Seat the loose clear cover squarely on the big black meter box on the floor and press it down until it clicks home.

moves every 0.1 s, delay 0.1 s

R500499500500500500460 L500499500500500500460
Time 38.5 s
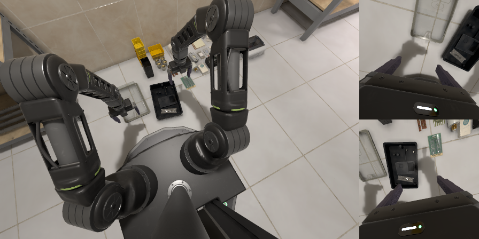C569 R502692394500600500590500544110e531563343 L426704337500600500590500544110e434562298

R494502500500500501460 L498501503501500499460
R485506500501499503460 L494505508503501499460
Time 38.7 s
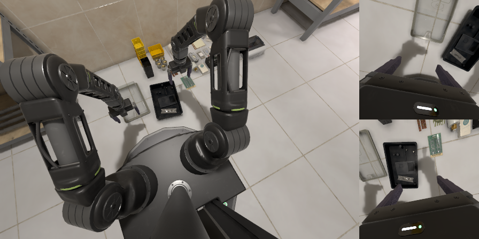C569 R501692394499600500590501544110e531563344 L426705337500600500590499544110e433562298

R474512501502499505500 L489508515505501498500
R466516502502499508467 L484511521507501497467
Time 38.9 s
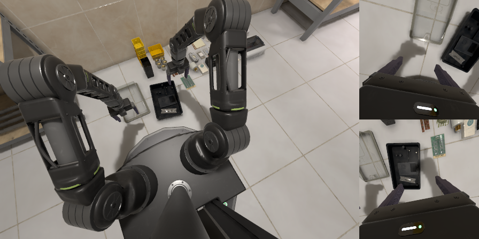C569 R495695395496600501589503545092e529565345 L423707340502600504590497543092e430564299

R459519502502498509500 L482513524509502496500
R455521503503498510500 L480514527509502496500
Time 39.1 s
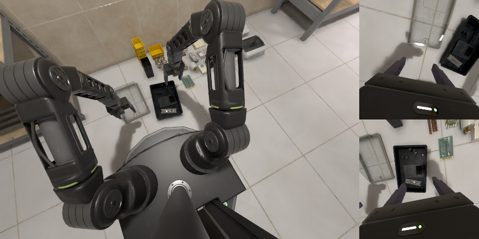C569 R487699395489599502588509546074e528569347 L420710346505599510591491541074e423568299

R452522502503497510500 L479514528509502496500
R452522502503498511500 L480514528510502495500
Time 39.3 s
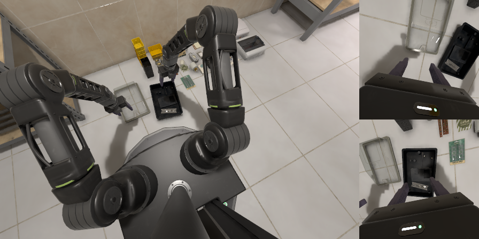C569 R476705396482598504586514548068e525575350 L415713352508598516591486539068e416573299

R452521502503498511500 L480514528510502495500
R453521503503498510500 L479514528510502496500
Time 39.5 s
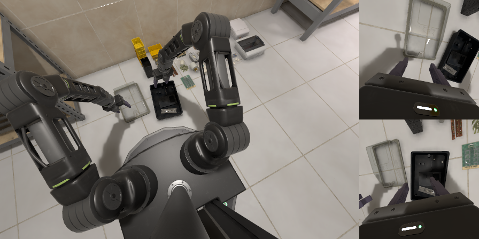C569 R465710396474596505584520550068e523581352 L411717359512597523591480536068e407579298

R453521503503498511500 L479514528510502496500
R453521502503498511500 L480514528510502495500
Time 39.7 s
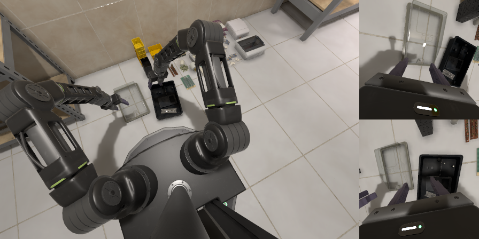C569 R455715397466594507582526552068e520588354 L406720365516594530591474533068e400587296

R453521503503498511500 L480514528510502495500
R453521503503498511500 L480514528510502496500
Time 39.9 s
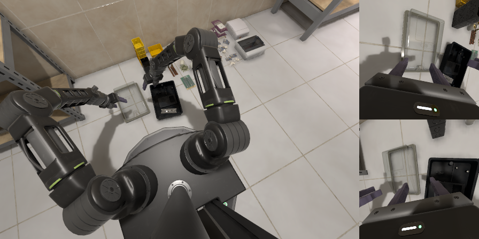C569 R444720398459591508579531553068e518597356 L401723371520591536590469530068e394596293

R455520502503498510500 L481512527510502496500
R459518502503498509500 L482511524509502496500
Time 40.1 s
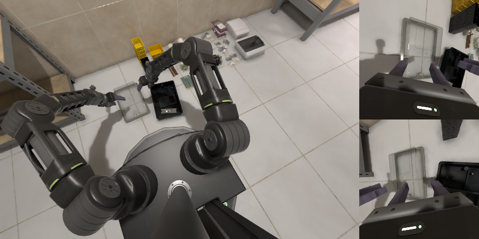C569 R434724398452587508575536555068e515606356 L397726377523588542589464526068e391605291

R467514502502498508500 L486509519507502497500
R476511502502499506500 L490507514506501498500
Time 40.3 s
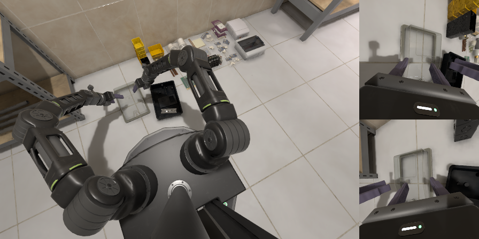C569 R426728398447584509572539557068e513614355 L394729382526585546589460523068e390613290

R486506502502500504500 L494504508
L498501503
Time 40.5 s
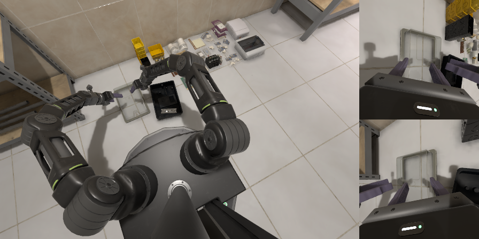C569 R423730399445583510571541557068e512618354 L392730384527583548589459521068e389617289

R500499500
hold
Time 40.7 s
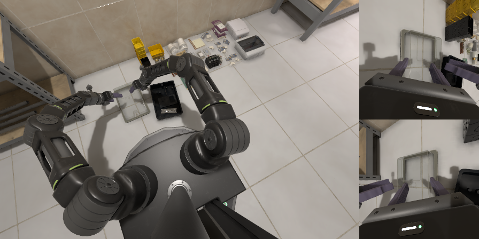C569 R422730399444582510571541557068e512618354 L392730384527583548589459521068e389618289

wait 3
R500498500 L500498500
hold
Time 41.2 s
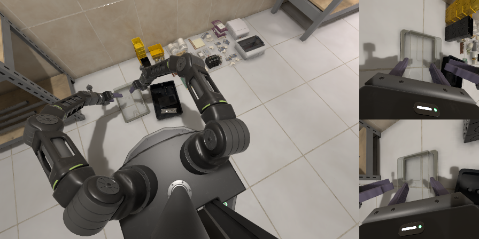C569 R422730399444582510571541557068e512618354 L392730384527583548589459521068e389617289

hold
R500500499 L501500500
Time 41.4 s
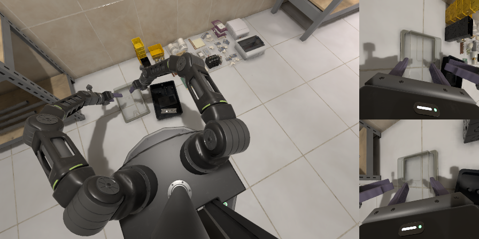C569 R422730399444582510571541557068e512618354 L392730384527583548589459521068e389617289

R500507499 L501507500
R500515499 L502515500
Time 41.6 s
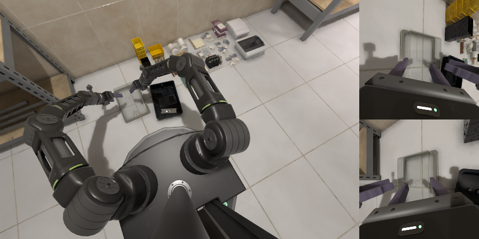C569 R422731399444582510571541557068e512619354 L392731384527583548589459521068e390619290

R500521499 L502521500
R498522499 L502522501
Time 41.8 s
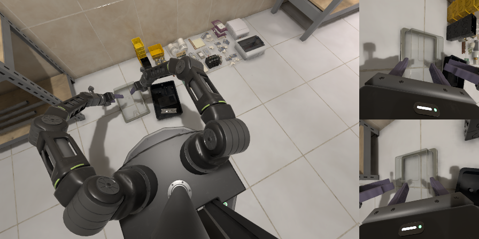C569 R422736399444582510571541557068e511624353 L393736384527583548589459521068e391623290

R497518499 L503519501
R496513498 L504513501
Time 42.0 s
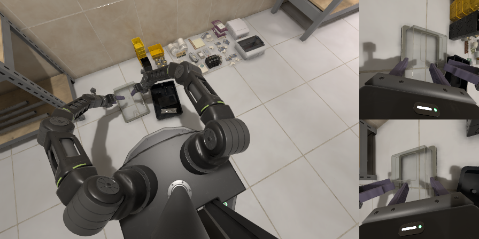C569 R422740398444582510571541557068e510629351 L393741385527583548589459521068e393628291

R494507496 L507506503
R491503495 L509502505
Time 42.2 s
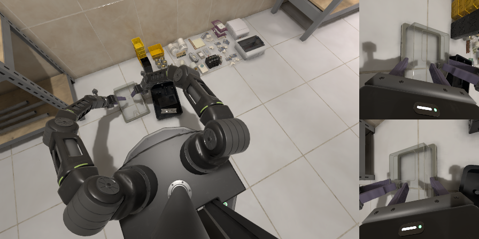C569 R420742397444582510571541557068e508631350 L395742385527583548589459521068e395630291

R490500496 L509500505
R490499494 L511500505
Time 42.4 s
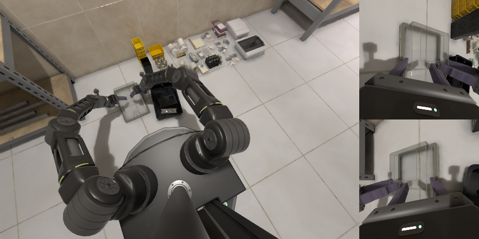C569 R419743398445583511571540557069e507632350 L395743386526584548589460522070e395630292

R490497493 L512498504
R491494493 L513495503
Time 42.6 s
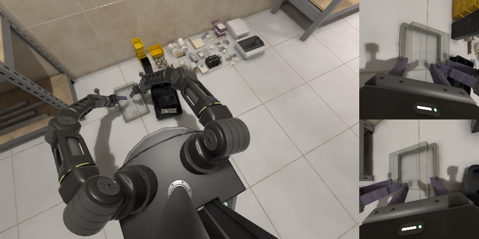C569 R419743398446583512572539557070e506631349 L395743386524584548589461523071e396629293

R492487493 L513487503501502497500
R492480492 L513481503
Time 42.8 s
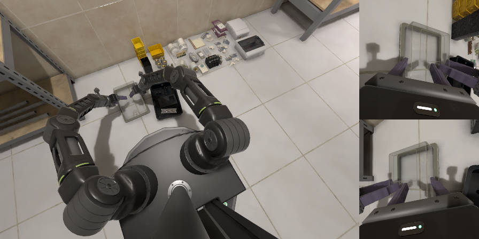C569 R419741398446583512573539557070e506628350 L395741386524584548589461523071e395626293

R494474493 L514474503
R497470493 L518471503
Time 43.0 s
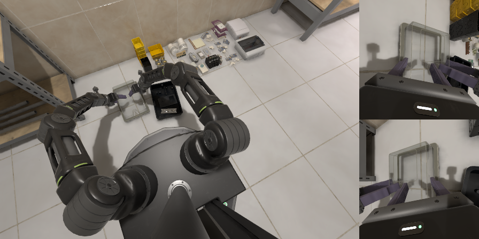C569 R419736398446583512573539557070e507622352 L396736386524584548589461523071e393621292

R504469493498499503500 L524470504501503497500
R511471493498500503500 L531472504501504497500
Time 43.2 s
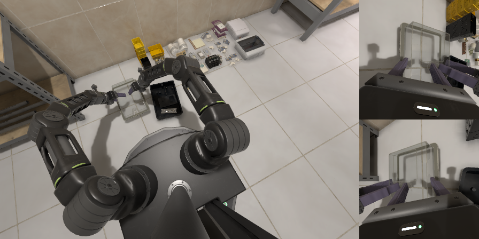C569 R422729398446583512573539557070e510615354 L398729386524584548590461522071e392614292

R520476493498501502500 L540476505501505497500
R528481493498502502500 L548481505501505497500
